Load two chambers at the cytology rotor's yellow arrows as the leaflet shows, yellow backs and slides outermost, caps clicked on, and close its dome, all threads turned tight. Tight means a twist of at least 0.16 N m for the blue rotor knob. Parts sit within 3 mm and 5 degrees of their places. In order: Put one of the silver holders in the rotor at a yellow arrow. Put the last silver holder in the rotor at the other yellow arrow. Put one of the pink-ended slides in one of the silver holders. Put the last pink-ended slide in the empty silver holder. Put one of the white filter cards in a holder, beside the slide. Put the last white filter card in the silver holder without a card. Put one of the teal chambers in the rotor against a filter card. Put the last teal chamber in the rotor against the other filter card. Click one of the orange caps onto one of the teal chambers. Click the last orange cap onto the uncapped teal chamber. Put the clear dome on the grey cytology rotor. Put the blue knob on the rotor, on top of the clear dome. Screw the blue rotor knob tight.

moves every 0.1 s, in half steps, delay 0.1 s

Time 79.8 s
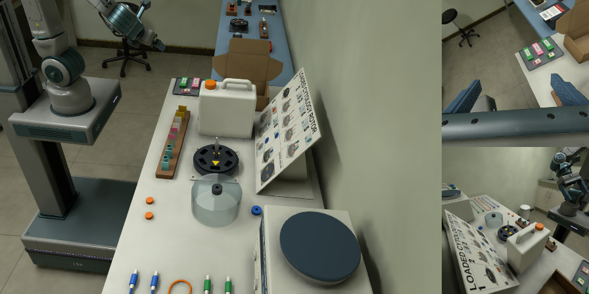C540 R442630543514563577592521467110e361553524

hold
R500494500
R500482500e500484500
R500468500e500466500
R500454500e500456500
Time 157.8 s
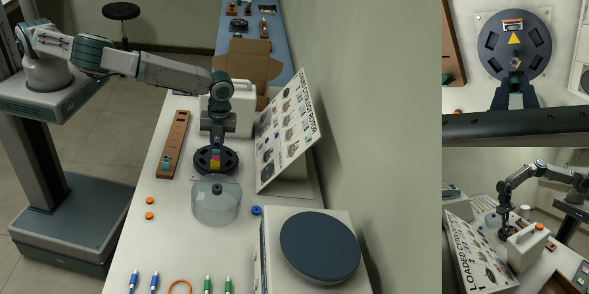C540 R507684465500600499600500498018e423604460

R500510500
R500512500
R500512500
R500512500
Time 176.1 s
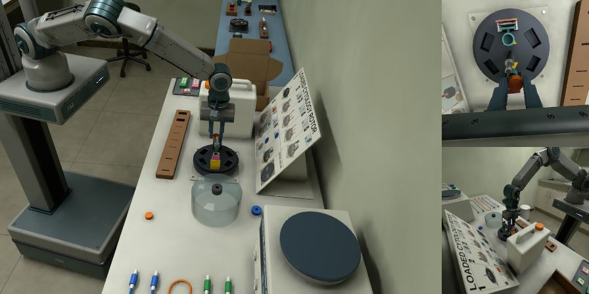C540 R508686481500600499400500503023e431587480

hold
R500500500
hold
R500504500
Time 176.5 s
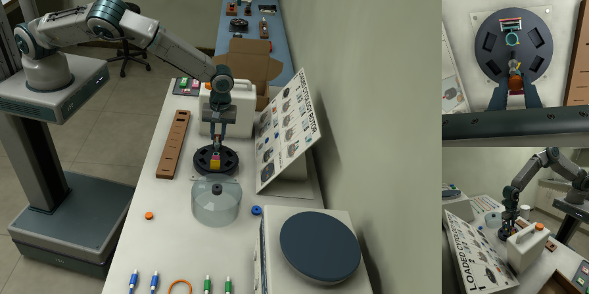C540 R508687481500600499400500504023e431587480

R500508500
R500512500
R499512498
R499512498
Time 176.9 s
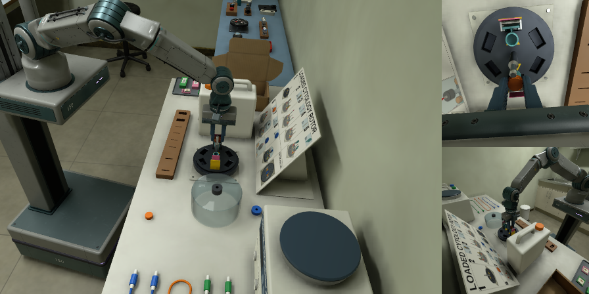C540 R508689481500600499400500504023e431588480

R500512500
R500512500
R500512500498502501500
R500512500
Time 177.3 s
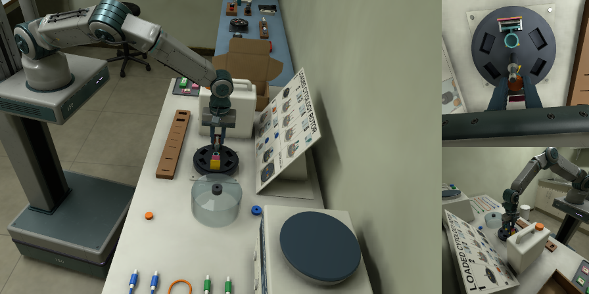C540 R508691481500600499400500504023e432589480

R498514501500500500500
R498518501
R498522501
R498526501
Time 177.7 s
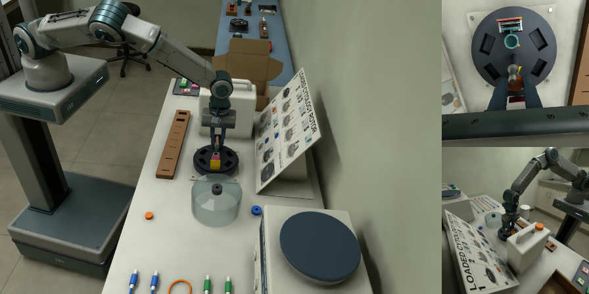C540 R508691480500600499400501504023e432590480

R498530504
R501502502
hold
R501500502
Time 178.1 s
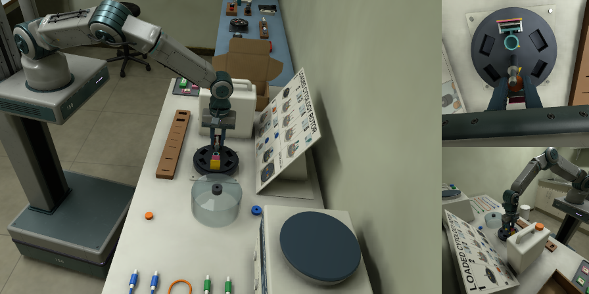C540 R509692480500600499400500504023e432590480

hold
R499500503
hold
R498500504500500500510
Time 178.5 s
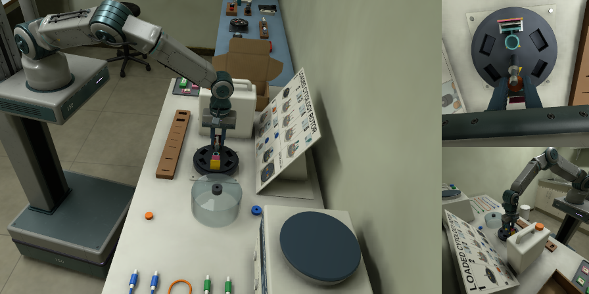C540 R509692480500600499400500504023e432590480

hold
hold
hold
hold
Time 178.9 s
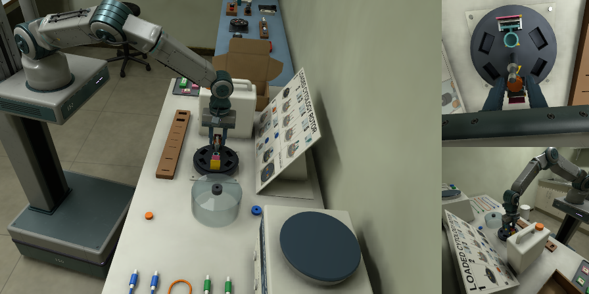C540 R508692481500600498400500504033e432590480

hold
R498496501
R494478499
R485460496500496500500
R453464483500486500500
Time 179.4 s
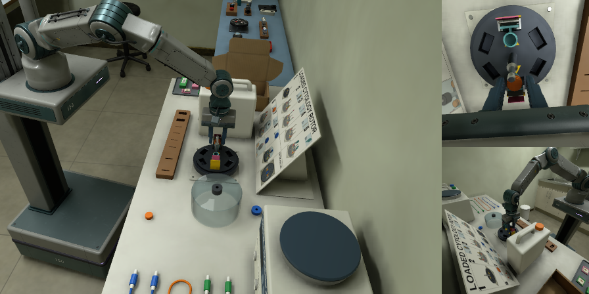C540 R508689481500600498400500504033e430586480

R417482473503476501507
R392494464503464501500
R383498458500454500500
R385504447500444500500
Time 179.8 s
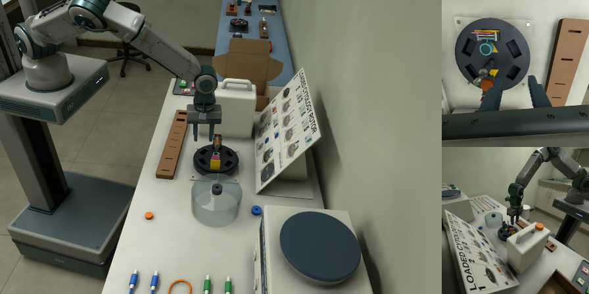C540 R490685475500600499401500483040e417574471

R397510432503438501500
R425516409503434501500
R450522389500434500500
R466528381500436500500
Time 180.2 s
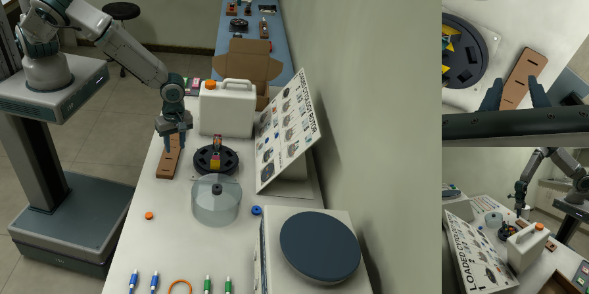C540 R471688459500600500419500442040e402574457

R471528377500438500500
R473528376500440500500
R471528377500446500500
R473528381500452500500
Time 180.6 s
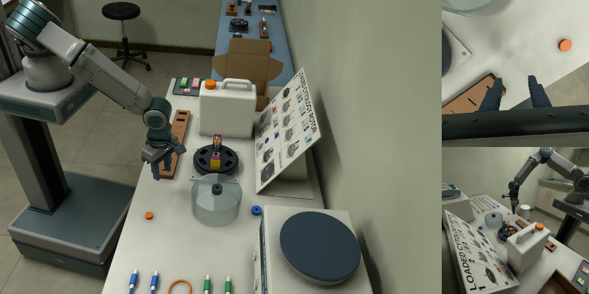C540 R464694433500600500452500412040e393587445

R473528388500460500500
R483534420500474500500
R490538456499488498500
R497526485
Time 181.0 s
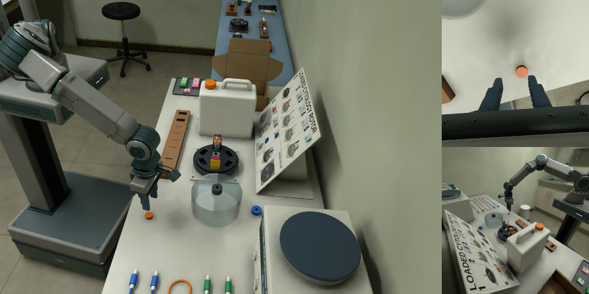C540 R459700413500600501474501403040e389598439

hold
R500500500498500501500
hold
R501502502
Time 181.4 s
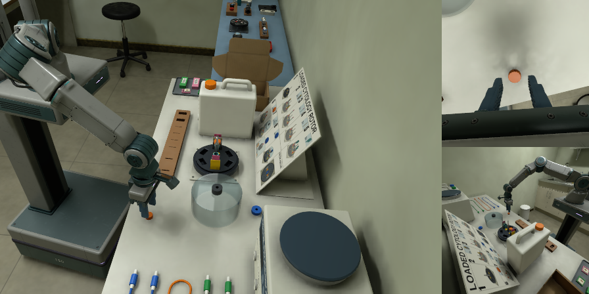C540 R459703412500600500475500403040e389599439

R499516503
R496532505
R497538502
R498534501
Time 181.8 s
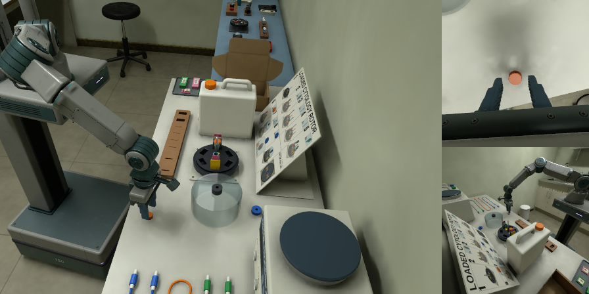C540 R459707412499600500475500403040e390602438

R500520500
hold
hold
R500498500500500500460
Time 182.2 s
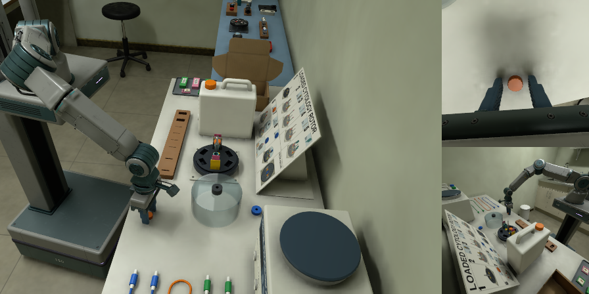C540 R459711412500600500475500403040e391603438

hold
hold
hold
hold
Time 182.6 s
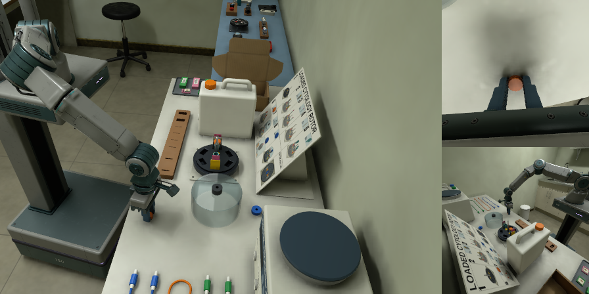C540 R459710412499600500475500403023e391603438

hold
R504480509500496500500
R513460523500488500500
R527448552500470500500
R541448579500450500500
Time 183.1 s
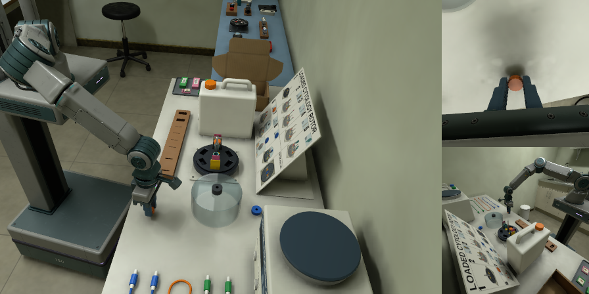C540 R461704417500600500485500401023e391598439

R549448592500432500500
R552446595500422500500
R552446595501414502500
R552448595501408502500
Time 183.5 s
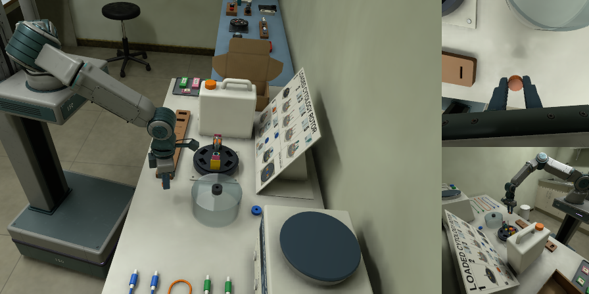C540 R472692437499600499539499408023e396592444

R558452594500406500500
R566458588500404500500
R580470577500408500500
R594484565501414502500
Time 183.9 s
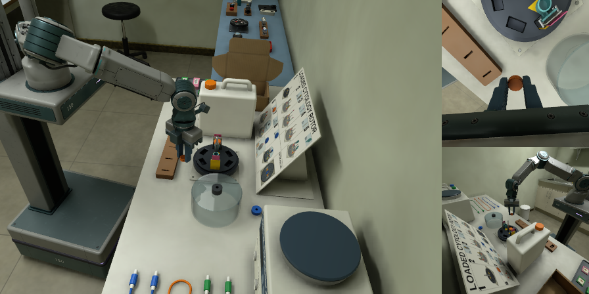C540 R486683455500600498588500453023e406592450

R602496555500426500500
R598502545500442500500
R569514531500464500500
R537524516499482498500
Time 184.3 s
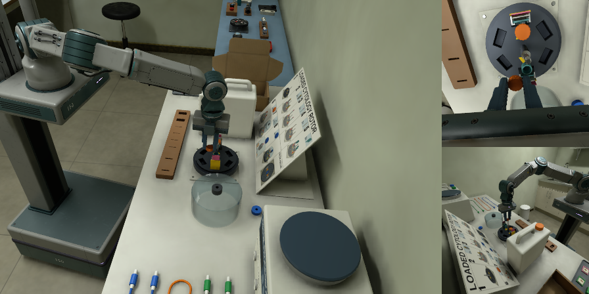C540 R505684465499600499600501494023e422602459

R513518506
R503506501
R500500500500500500500
hold
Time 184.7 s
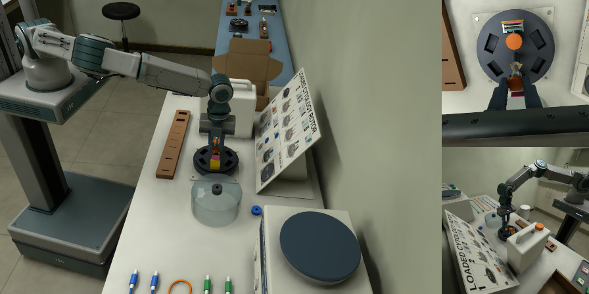C540 R507686465500600498600500497023e423604460

hold
R502504499502500499500
R502508496
R501510494
R501510497
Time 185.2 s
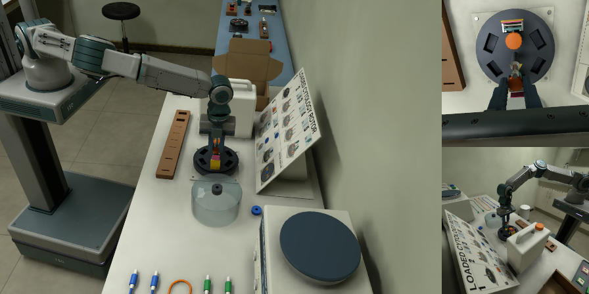C540 R507688465500600499600500497023e423605460

R502512499
R502512499
R500512500
R497512499
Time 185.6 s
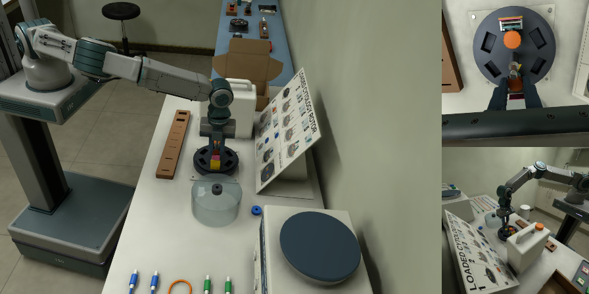C540 R508689465500600499600500497023e424607460

R499518498
R499520496
R499518498
R499522498
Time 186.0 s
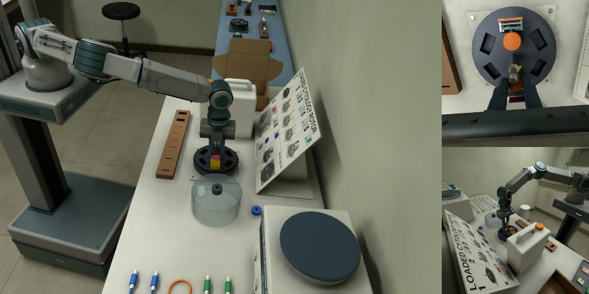C540 R508691465500600499600500497023e424607460

R498528497
R498530497
R502502499500500500500
hold
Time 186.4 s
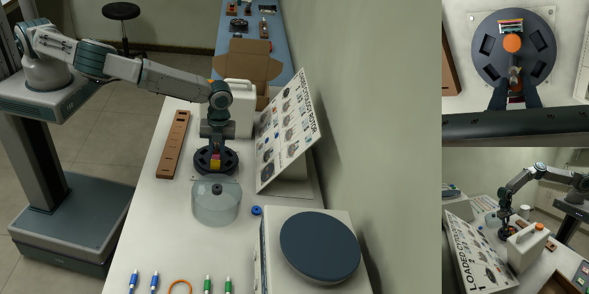C540 R508692466501600499600499497023e424608460

hold
hold
hold
hold
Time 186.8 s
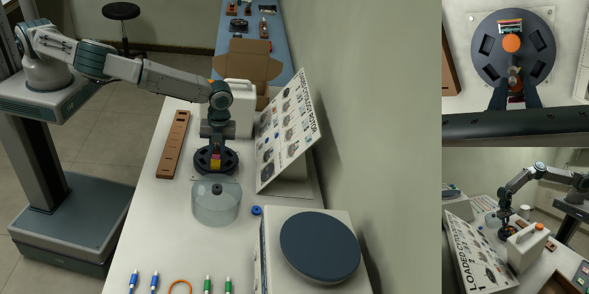C540 R508691465501600499600499497023e424608460

R501502497498500501510
hold
hold
hold
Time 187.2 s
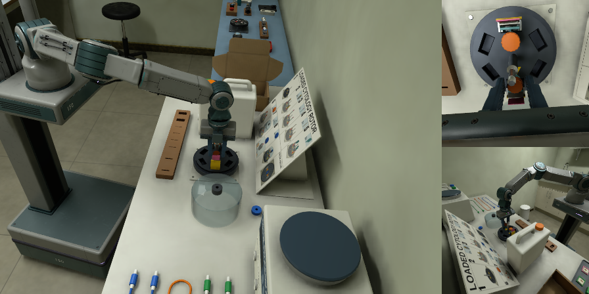C540 R508692465500600499600500497033e424608461

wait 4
R498498501
hold
hold
hold
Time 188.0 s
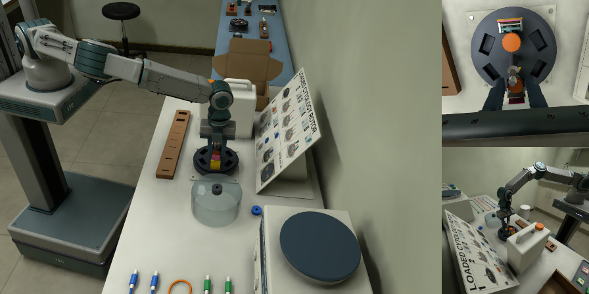C540 R508691465500600499600500497033e424607460

R498478494501506502500
R496456483499516503500
R490458463494548506500
R484476448488580508519
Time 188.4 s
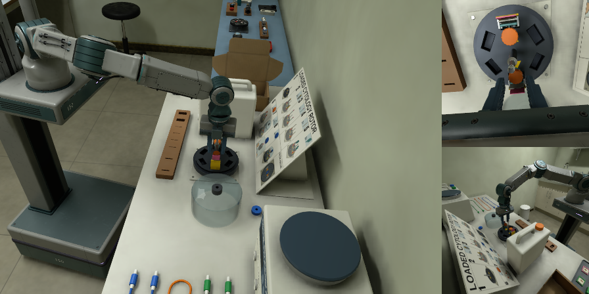C540 R507685462498600498598502481033e423604461

R486488442488598496500
R489490445487598480500
R493488447491594461500
R499488452494588448500
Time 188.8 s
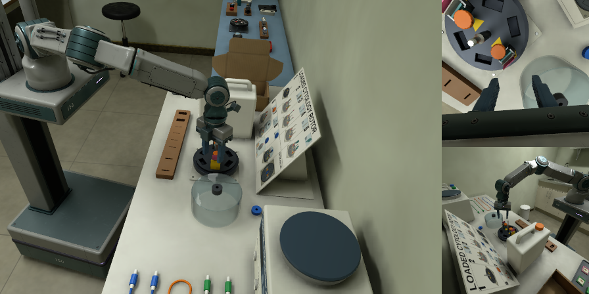C540 R505683450507599489563487423052e418596458

R501488454501580440500
R503488457504572435500
R501490466507558442500
R502490474508546454500
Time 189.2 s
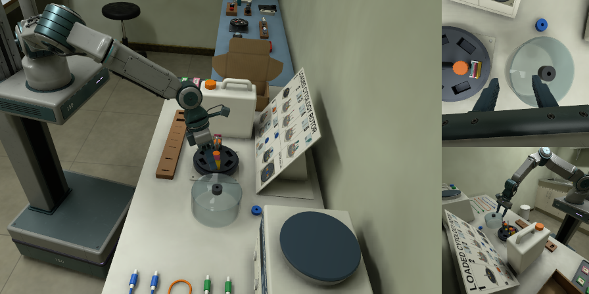C540 R505680441540589478507473404052e406582455

R502490477506538462500
R500492478508536466500e492480506
R497494473512540463500e464524457
R498494465513548458500e445556428
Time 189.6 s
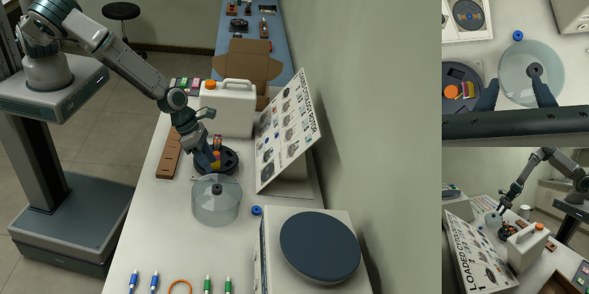C540 R504679436556578470475481405052e403579455

R498490458512552456500e446570430
R505496461509542463500
R511512462508528476500
R511516473504516488500
